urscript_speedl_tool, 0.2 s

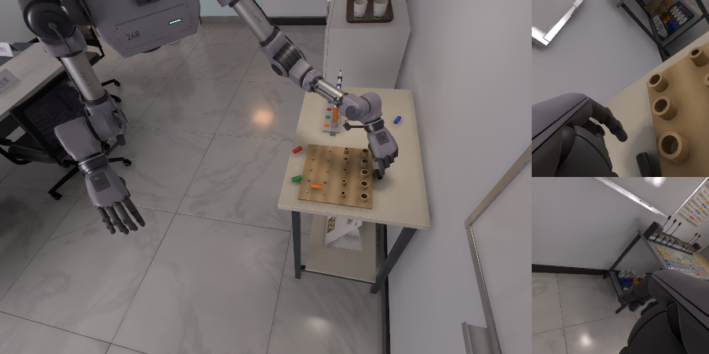R -422 607 419, 0 100 0, 52 0 -86, 96, tips 15 -12 123, 26 105 124, 5 106 125, -16 106 122, -40 102 103. L 328 791 672, 25 97 0, -19 5 98, 34, tips 15 -13 124, 23 -80 125, 5 -44 74, -11 -40 66, -27 -37 59. Base. Camera 849, -8 77 63, 100 10 0

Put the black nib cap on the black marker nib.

speedl(in_tool([0.000, 0.000, 0.000, 0.00, 0.00, 0.00]), a=5) # right
rq_move(0) # right
set_thumb([0.000, 0.000, 0.000]) # right
set_index([0.000, 0.000, 0.000]) # right
set_middle([0.000, 0.000, 0.000]) # right
set_ring([0.000, 0.000, 0.000]) # right
set_little([0.000, 0.000, 0.000]) # right
speedl(in_tool([0.004, -0.002, 0.052, 0.00, 0.00, 0.00]), a=5) # left
rq_move(172) # left
set_thumb([0.001, -0.012, 0.000]) # left
set_index([0.000, 0.015, 0.000]) # left
set_middle([0.000, 0.000, 0.000]) # left
set_ring([0.000, 0.000, 0.000]) # left
set_little([0.000, 0.000, 0.000]) # left
set_base([0.000, 0.000, 0.00])
